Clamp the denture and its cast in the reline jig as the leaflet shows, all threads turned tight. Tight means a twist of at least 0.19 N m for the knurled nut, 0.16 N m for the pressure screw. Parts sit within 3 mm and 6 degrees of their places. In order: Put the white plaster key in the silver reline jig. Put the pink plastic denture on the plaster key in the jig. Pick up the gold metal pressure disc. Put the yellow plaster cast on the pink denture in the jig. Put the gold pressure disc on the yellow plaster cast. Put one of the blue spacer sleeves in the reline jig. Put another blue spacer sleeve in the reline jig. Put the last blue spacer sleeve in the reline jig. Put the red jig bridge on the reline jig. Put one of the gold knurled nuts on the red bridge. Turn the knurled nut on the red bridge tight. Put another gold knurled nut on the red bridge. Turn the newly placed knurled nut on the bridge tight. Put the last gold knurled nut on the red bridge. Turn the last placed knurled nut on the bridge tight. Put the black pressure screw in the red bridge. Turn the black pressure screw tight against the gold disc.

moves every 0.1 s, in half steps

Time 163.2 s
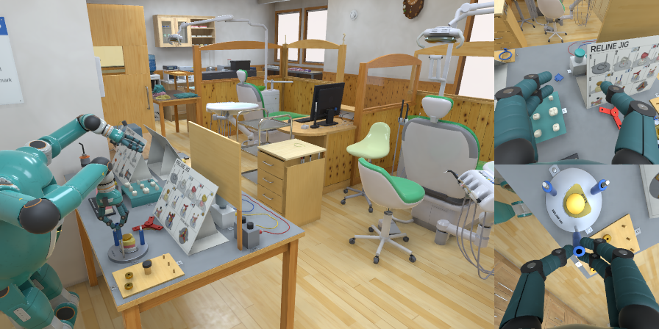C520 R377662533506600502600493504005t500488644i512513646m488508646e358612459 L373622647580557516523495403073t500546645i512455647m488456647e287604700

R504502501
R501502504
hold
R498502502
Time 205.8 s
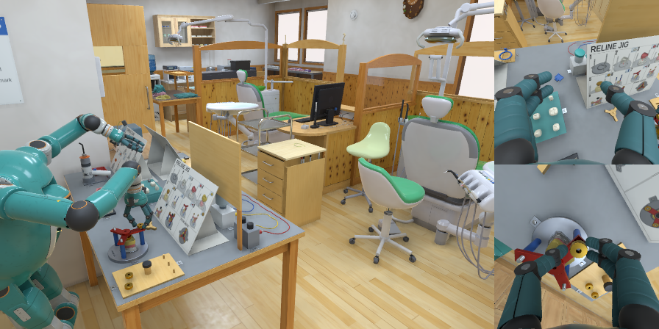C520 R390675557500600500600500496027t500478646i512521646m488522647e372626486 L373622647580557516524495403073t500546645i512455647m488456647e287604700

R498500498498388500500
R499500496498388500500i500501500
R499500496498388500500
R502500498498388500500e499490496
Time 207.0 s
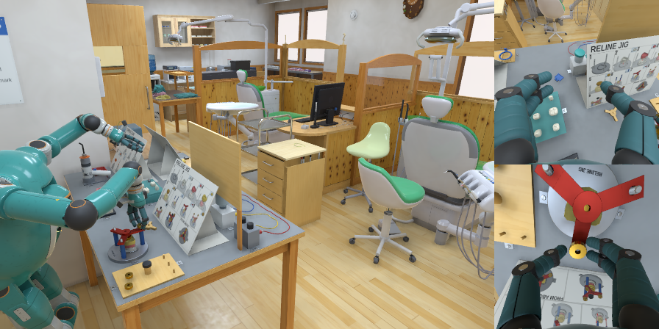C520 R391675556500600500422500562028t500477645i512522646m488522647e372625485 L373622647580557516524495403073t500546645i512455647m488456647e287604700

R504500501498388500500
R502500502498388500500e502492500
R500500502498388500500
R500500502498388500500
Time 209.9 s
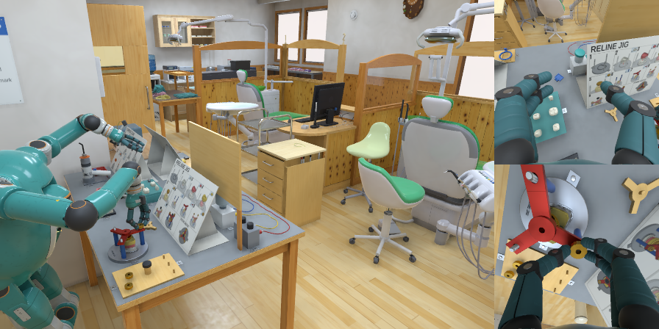C520 R390676556500600500543500590016t500483645i512514646m488518647e372626485 L373622647580557516524495403073t500546645i512455647m488456647e287604700

R498500502504610499500
R498500502504610499500
R500500502502612502500t500507498i500494498m500492497
R500500502502610502500i500493498m500490497e503500504
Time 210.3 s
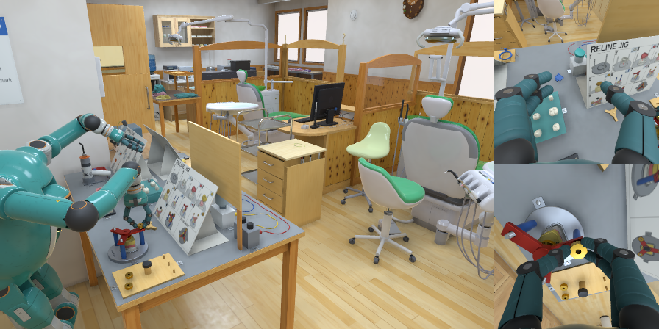C520 R390676557500600500598500519016t500483645i512515646m488518647e372627485 L373622647580557516524495403073t500546645i512455647m488456647e287604700

R500500502502610500500t500509496i500492497
R500500502502612500500t500511496i500491497m500489496
R500500500502610500500
R502500500502610500500
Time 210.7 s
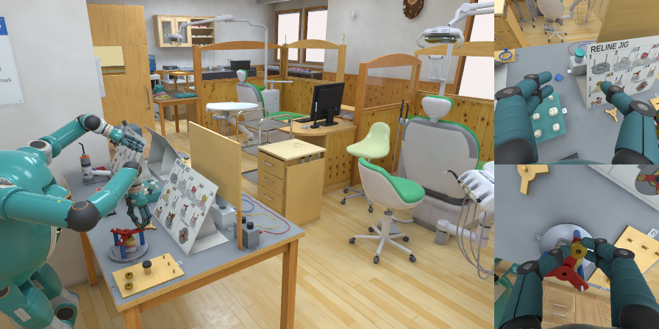C520 R390676557500600500581500441016t500483645i512515646m488518647e372627486 L373622647580557516523495403073t500546645i512455647m488456647e287604700

R502500500502610500500e500498500
R502500500502612500500
R502500500502604500500
R500500500502564500500
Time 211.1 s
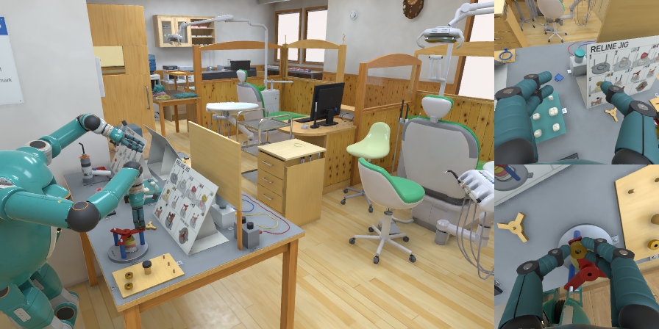C520 R391676557500600500513500401016t500483645i512514646m488518647e372628486 L373622647580557516524495403073t500546645i512455647m488456647e287604700

R498500500502524500500
R498500500500504500500
hold
Rt500508497i500494497m500492497
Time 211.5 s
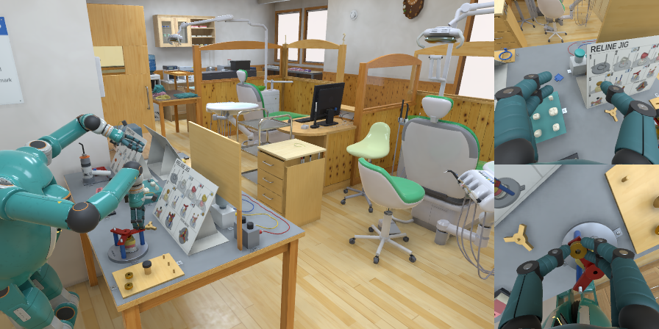C520 R391676557500600500502500400016t500483645i512514646m488518646e372628486 L373622647580557516524495403073t500546645i512455647m488456647e287604700

R498500500500496500500t500503499i500498499m500497499
R498500500500488500500t500499500i500501500m500501500
R498500502500448500500t500498500i500502500m500502500
R496500503498404500500t500497500i500503500m500503500
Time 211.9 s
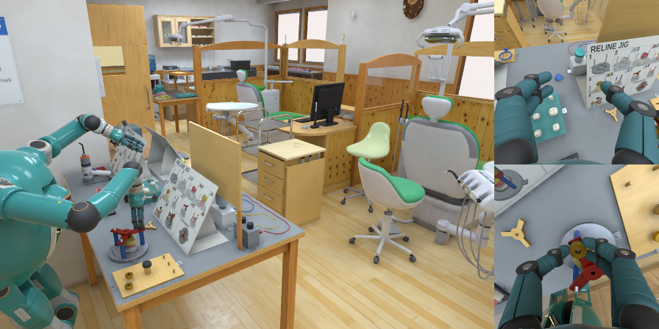C520 R391676557500600500511500401018t500482645i512516646m488519647e372628486 L373622647580557516523495403073t500546645i512455647m488456647e287604700

R498500502498386500500t500496500i500503500m500504500
R498500500498382500500
R498500498498382500500m500501500e499490496
R498498498498382500500i500503500
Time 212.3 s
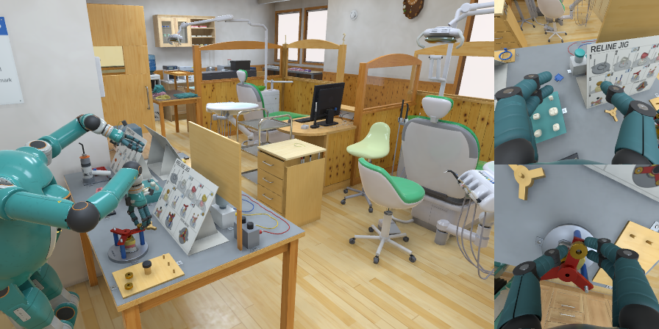C520 R390676558500600500587500451026t500478645i512519647m488523647e372627486 L373622647580557516523495403073t500546645i512455647m488456647e287604700

R498498498498380500500t500499500
R498500498498382500500
R499500496498382500500
R499500496498382500500
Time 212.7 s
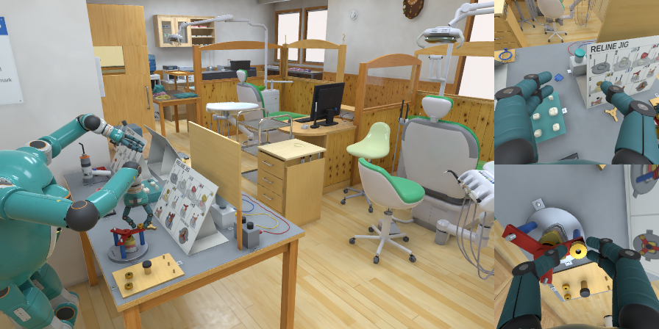C520 R390676557500600500593500537028t500477645i512522647m488523647e372626485 L373622647580557516523495403073t500546645i512455647m488456647e287604700

R500500498498382500500
R502500498498380500500
R502500498498382498500e499490496
R502500498498382498500
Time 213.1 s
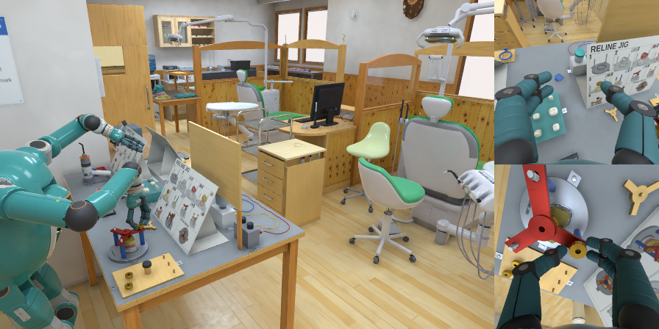C520 R390676557500600500531500595028t500477645i512522647m488523647e372625485 L373622647580557516523495403073t500546645i512455647m488456647e287604700

R504500497498382500500
R504502497496382501500
R504500499498382500500
R502500502498382500500
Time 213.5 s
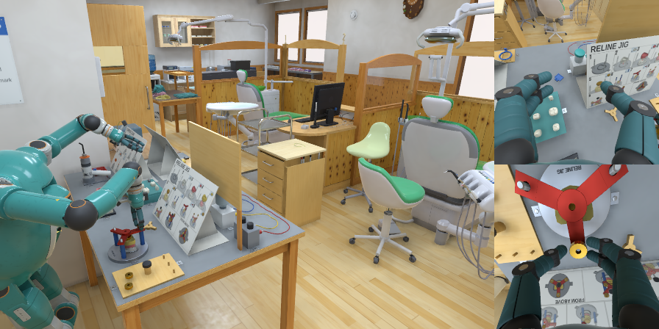C520 R391676556500600500446500584028t500477645i512522647m488523647e372625484 L373622647580557516523495403073t500546645i512455647m488456647e287604700

R502500502498382500500
R502500502498380498500
R502500502498380498500
R502500502496382501500e501490504
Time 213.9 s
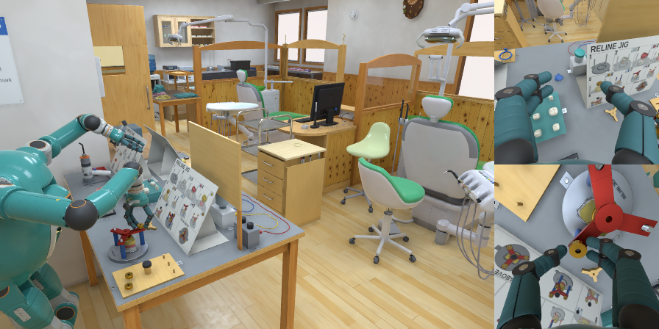C520 R391676556500600500401500511028t500477645i512522647m488523647e372625485 L373622647580557516523495403073t500546645i512455647m488456647e287604700

R502500502496382501500
R501498504498390500500
R500500502500430500500
hold
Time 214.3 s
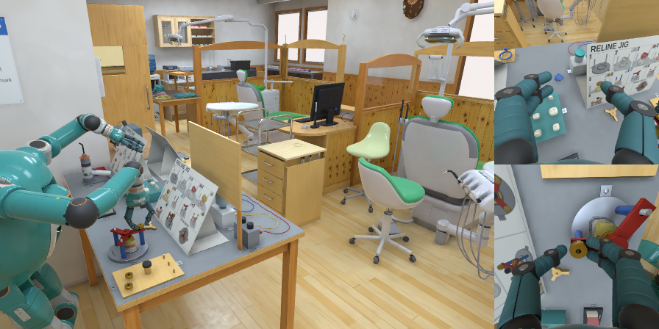C520 R391676557500600500419500442028t500477645i512522647m488523647e372624486 L373622647580557516524495403073t500546645i512455647m488456647e287604700

R500500500500496500500
hold
Rt500503500i500496500m500496500
R500500500500502500500t500508500i500493500m500492500
